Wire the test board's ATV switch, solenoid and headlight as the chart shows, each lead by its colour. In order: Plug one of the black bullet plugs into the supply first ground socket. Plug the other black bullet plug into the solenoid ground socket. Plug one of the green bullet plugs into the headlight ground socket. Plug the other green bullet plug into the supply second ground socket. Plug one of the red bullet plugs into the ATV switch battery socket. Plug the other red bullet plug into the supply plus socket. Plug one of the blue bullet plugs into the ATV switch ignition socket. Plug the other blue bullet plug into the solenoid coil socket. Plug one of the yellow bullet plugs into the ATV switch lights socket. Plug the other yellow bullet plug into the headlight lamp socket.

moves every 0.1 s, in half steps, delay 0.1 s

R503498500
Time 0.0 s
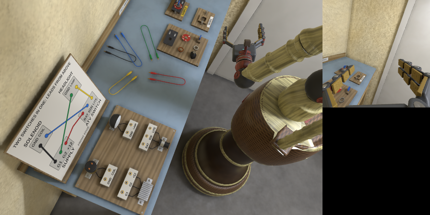C565 R626721449513507599595471489132e659622372

B502499503
B508498511
B517497521
R501498504 B526495532
B534494541
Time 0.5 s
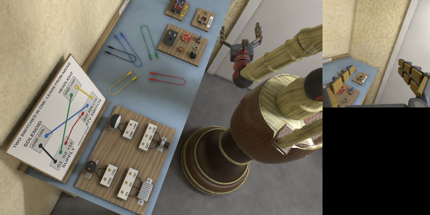C565 R620721449509506599595471493132e657622374

B539493548
B543492552
B544492554
B543492554
B540493550
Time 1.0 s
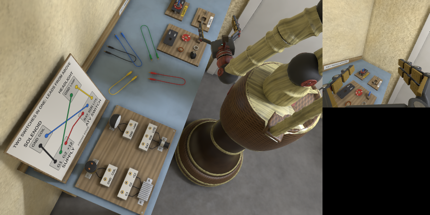C565 R593721453492507599595470510132e643622383

B536494544
B530495536
B521496527
B512497515
hold
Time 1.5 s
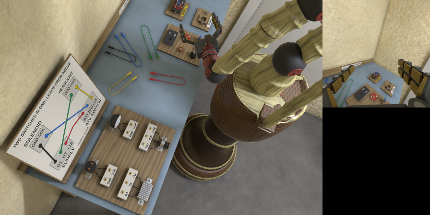C565 R572721451479507598593470522132e631621389

hold
hold
hold
hold
hold
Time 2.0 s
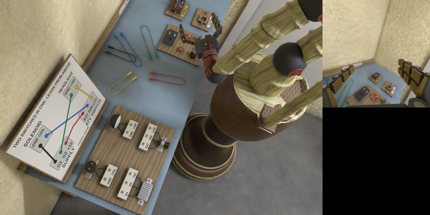C565 R572721451479506597593470522132e630622390

hold
hold
R496504501488498505460
R483516505471498510460
R463532510448498520460
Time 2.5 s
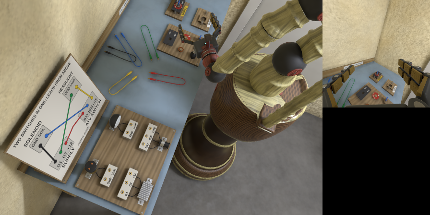C565 R571722451478511597593473524132e630621390

R444544510429498529500
R430552510418502537460
R423552508415510540460
R416554509415520540460
R409554510419530539460
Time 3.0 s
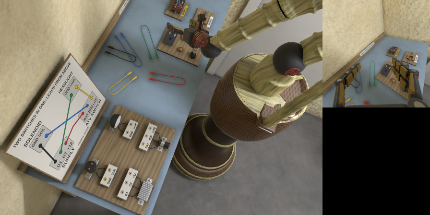C565 R555735454470558576595518523097e641614395

R403554513423542538460
R399554514430552537460e406510545
R399550517439558534460e398522545
R403548516446564530460
R402546517452572525460
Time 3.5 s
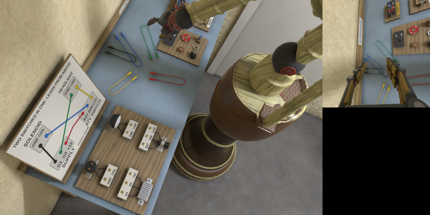C565 R529749458472585545581546465063e623615404

R399554517457578521463
R394560518460582518500
R397568518463582515500
R404572517466578510500
R414578513466574504500
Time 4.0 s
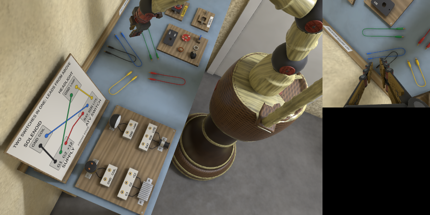C565 R503764463482594528529532410021e594627416

R423580511467566500500
R433584510470558497500
R444584508473548495500
R456584505476540492500
R467574503479530492500
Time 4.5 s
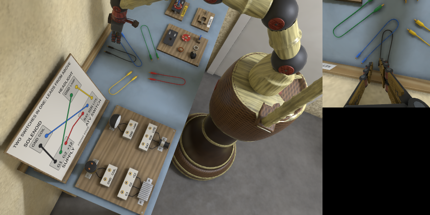C565 R483787466497600507476506403021e568659429

R480554502486520494500
R493528501492510497500
R500508500497504500500
hold
R504498499
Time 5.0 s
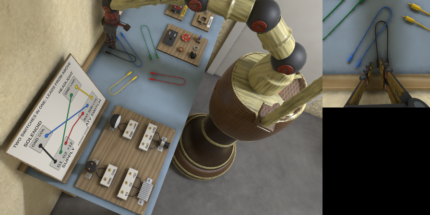C565 R480795466500600500467500406021e564670432

hold
hold
hold
R506494500
hold
